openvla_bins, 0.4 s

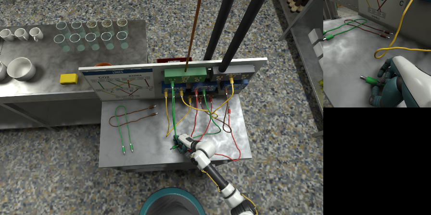R 86 227 1153, -42 51 75, -44 -84 32, 13, tips 17 27 106, 17 67 108, 6 44 75, -10 40 66, -21 39 60. Base. Camera 2003, -1 -36 -93

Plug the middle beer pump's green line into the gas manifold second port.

123 132 133 127 128 130 34 128 128 128 128 128 128 128 128 128 128 128 128 128 128 128 128 128 128
